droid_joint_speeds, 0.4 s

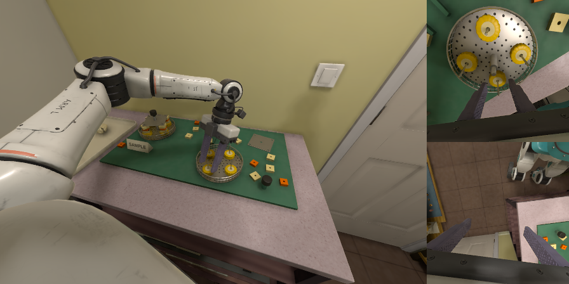R joints 147 52 -121 98 -55 103 -140, 400 -299 263, 0 0 -100, 0 100 0, 128. L joints 105 39 -110 88 -68 98 31, 432 244 45, -33 9 -94, -27 -96 0, 52. Torso joints 366. Base. Head 32 39. Camera 143 45 432, 66 41 -63, 52 -85 0

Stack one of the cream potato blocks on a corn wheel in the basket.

[0.00, 0.00, 0.00, 0.00, 0.00, 0.00, 0.00, 0.00, 0.17, -0.13, 0.15, -0.38, -0.02, 0.12, -0.23, 0.59, 0.000, 0.000, 0.000, 0.000, 0.00, 0.00]
